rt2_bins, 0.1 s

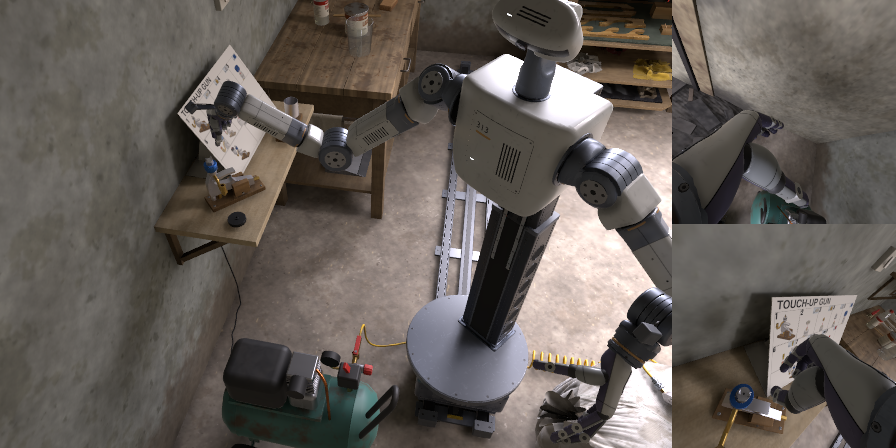R 470 -731 224, 18 -5 -98, -29 -96 0, 13, tips 15 27 124, 16 67 125, 6 43 74, -10 40 66, -22 39 59. L 493 411 352, 61 -64 -47, -45 -76 46, 96, tips 15 12 123, 21 -106 124, 4 -106 125, -13 -107 122, -28 -104 102. Base. Camera 984 483 1215, -42 -53 -74, -76 65 -3

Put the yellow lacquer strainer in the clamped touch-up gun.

0 113 122 121 131 134 126 226 128 123 129 128 132 128 128 128 130 128 128 130 128 128 128 128 128 128 128 128 128 0 128 128 128 128 128 128 128 128 128 128 128 128 128 128 128 128 128 128
